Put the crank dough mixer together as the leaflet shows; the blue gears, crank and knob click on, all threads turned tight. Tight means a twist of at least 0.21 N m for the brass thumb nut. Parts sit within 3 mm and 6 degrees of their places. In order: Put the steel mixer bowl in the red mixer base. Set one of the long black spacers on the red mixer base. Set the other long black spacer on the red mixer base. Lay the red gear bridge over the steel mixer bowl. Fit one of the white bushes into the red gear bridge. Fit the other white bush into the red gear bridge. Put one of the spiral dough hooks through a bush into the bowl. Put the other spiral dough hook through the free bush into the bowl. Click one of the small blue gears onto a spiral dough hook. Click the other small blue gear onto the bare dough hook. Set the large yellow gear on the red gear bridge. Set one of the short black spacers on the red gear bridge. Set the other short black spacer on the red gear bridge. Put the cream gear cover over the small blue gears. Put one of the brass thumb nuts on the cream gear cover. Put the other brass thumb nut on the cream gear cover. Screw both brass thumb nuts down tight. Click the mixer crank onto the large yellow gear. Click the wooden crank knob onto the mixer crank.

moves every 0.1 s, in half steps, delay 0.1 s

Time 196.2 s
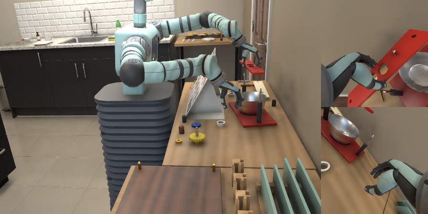C522 R562614531500600499600500507032t512517604i520562606m505561606e471566499 L604595614500600499400500504050t513492605i520429605m506429605e561545687

hold
hold
hold
hold
L494496491
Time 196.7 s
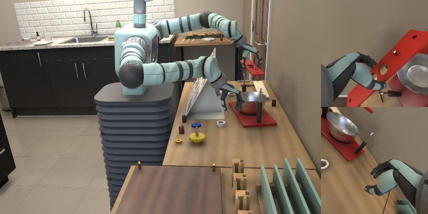C522 R562615529500600500600500506032t512517604i520562606m505561606e471566499 L604596612500600500400500504050t512491605i520429605m506429605e561545686

L487496464500498500500
L483498438500494500500
L479500425500494500500
L479504429500496500500
L484506446500496498500
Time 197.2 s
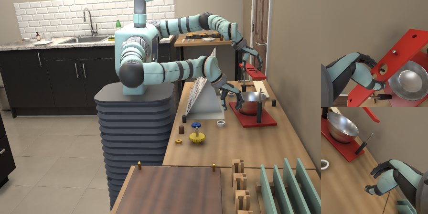C522 R562615529500600500600500506032t512517604i520562606m505561606e471566499 L601597597500600500400500501050t512491605i520429605m506429605e559546673

L489512471
L494514491
L496508501
Lt502491499m499504500
hold
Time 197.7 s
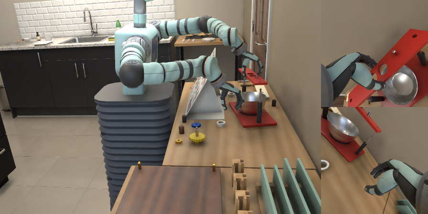C522 R562615529500600500600500507032t512517604i520562606m505561606e471566499 L599601591500600500400500499050t512491605i520429605m506429605e557549664

hold
hold
hold
L499494504
hold
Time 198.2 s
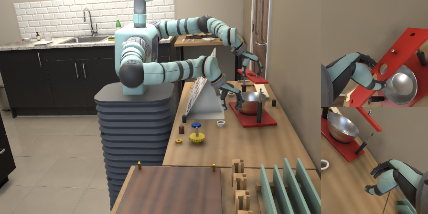C522 R562615529500600500600500506032t512517604i520562606m505561606e471566499 L599600591500600500400500499050t514492604i520429605m505429606e557549664

hold
Lt499491499
hold
L498498500506500499500
L500504498510500496500
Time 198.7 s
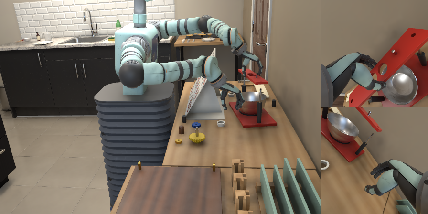C522 R562615529500600500600500506032t512517604i520562606m505561606e471566499 L599600591500600500400500499050t513492604i520429605m505429606e557549664

L498508498510502496500
L498508500508502497500
L498506500
L498504502
L497504505
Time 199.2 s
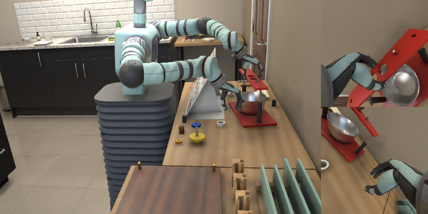C522 R562615529500600500600500506032t512517604i520562606m505561606e471566499 L600604590503600507400503500050t512491604i520429605m505429606e555551660

L496504503
L496500503
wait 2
L496494503
L494496503500498500500
L494498503500498498500
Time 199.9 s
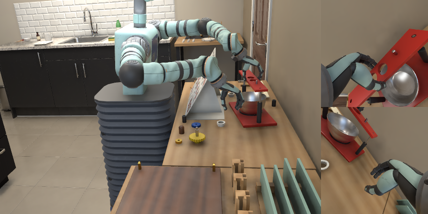C522 R562615529500600500600500506032t512517604i520562606m505561606e471566499 L600605591503600507400503500050t512491604i520429605m505429606e555552660

L496498503
hold
hold
L498500502498500500500
L498504500496500499500
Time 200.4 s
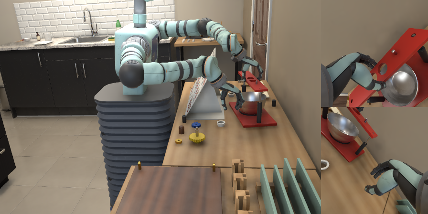C522 R562615529500600500600500506032t512517604i520562606m505561606e471566499 L599606591503600507400503499050t512491604i520429605m505429606e555552660

L498504502
L499502504
L498502502
L496500501
L494498501
